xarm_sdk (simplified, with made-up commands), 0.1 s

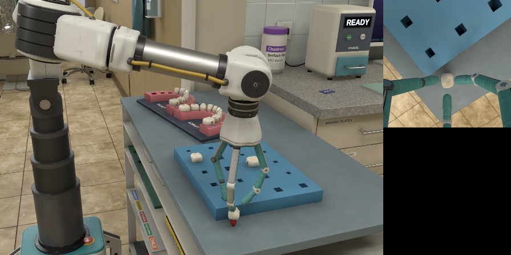R 388 -656 64, -1 2 -100, 41 -91 -2, 30, tips 0 -22 199, 18 10 199, -18 11 199. Base. Camera 66 -1328 527, 29 88 -37, 95 -31 2
arm.set_servo_cartesian([387.6, -656.3, 64.4, -178.6, 0.1, 24.4])
arm.set_gripper_position(147)
arm.move_thumb(0.0, -22.5, 199.1)
arm.move_index(18.2, 10.5, 198.9)
arm.move_middle(-18.3, 10.7, 199.2)
base.move(0.0, 0.0, 0.0)

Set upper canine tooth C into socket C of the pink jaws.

arm.set_servo_cartesian([387.6, -656.6, 40.7, -179.9, -0.1, 24.8])
arm.set_gripper_position(163)
arm.move_thumb(0.0, -22.9, 199.4)
arm.move_index(20.1, 11.9, 199.8)
arm.move_middle(-20.5, 11.5, 199.3)
base.move(-0.1, 0.0, 0.0)
